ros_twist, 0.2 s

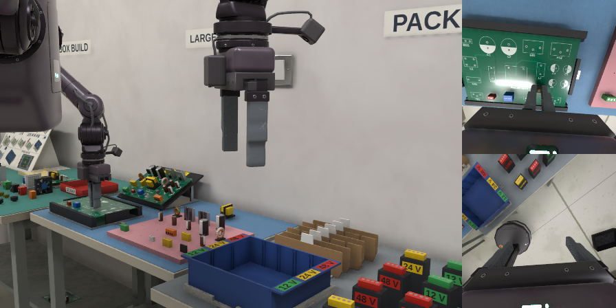R 389 -424 322, 0 0 -100, 0 -100 0, 110. L 181 451 40, 0 0 -100, 54 -84 0, 9. Base. Camera 230 -999 409, 24 96 -16, 97 -24 0

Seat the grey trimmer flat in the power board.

right_twist: {linear: {x: 0.000, y: 0.000, z: 0.000}, angular: {x: 0.00, y: 0.00, z: 0.00}}
right_gripper: {position: 0.110}
left_twist: {linear: {x: -0.004, y: -0.006, z: -0.008}, angular: {x: 0.00, y: 0.00, z: 0.00}}
left_gripper: {position: 0.007}
cmd_vel: {linear: {x: 0.000, y: 0.000}, angular: {z: 0.00}}
